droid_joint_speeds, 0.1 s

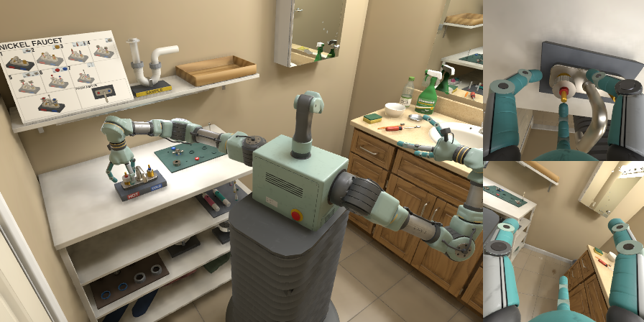R joints 41 46 19 116 -90 100 -133, 398 -249 293, 29 95 -9, 95 -30 -4, 142, tips 0 -82 147, 71 41 147, -71 41 147. L joints 98 97 62 76 -30 -140 89, -289 643 77, 0 0 -100, 89 45 0, 76, tips 0 48 147, 40 -23 146, -38 -22 146. Torso joints 247. Base. Camera -793 -466 861, 63 56 -54, 66 -75 -1

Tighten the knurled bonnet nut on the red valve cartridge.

[0.00, 0.00, 0.00, 0.00, 0.00, 0.00, 0.00, 0.00, 0.000, 0.000, 0.000, 0.000, 0.000, 0.000, 0.000, 0.000, 0.000, 0.02, -0.02, 0.05, 0.03, -0.10, 0.10, 0.34, 0.53, 0.000, -0.017, -0.010, -0.012, -0.004, -0.015, 0.026, 0.018, -0.030, 0.000, 0.000, 0.000, 0.00]
